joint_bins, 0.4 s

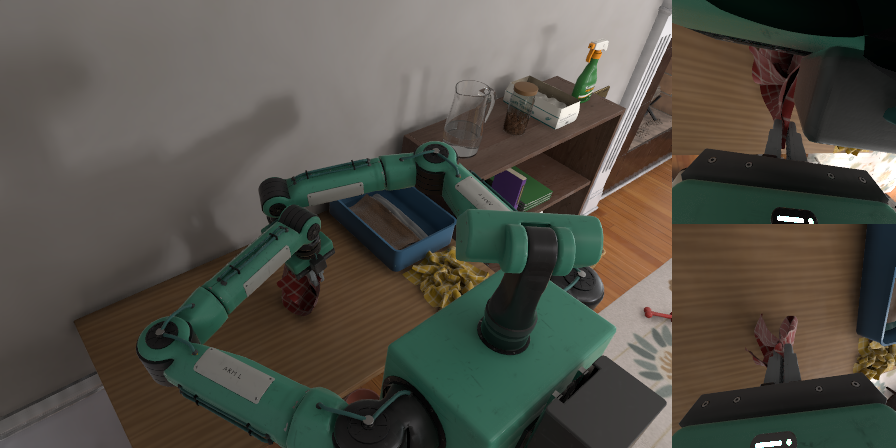R joints 98 8 -103 73 95 -93 -117, 654 -20 171, 0 -24 -97, 0 -97 24, 3. L joints 82 24 -80 102 87 -84 77, 545 -11 171, 0 -24 -97, -1 -97 24, 8. Torso joints 657. Base. Camera -177 554 1158, 57 -49 -66, -62 -78 4

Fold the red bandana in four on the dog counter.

128 128 128 128 128 128 128 0 128 128 128 128 128 128 128 10 128 128 128 128
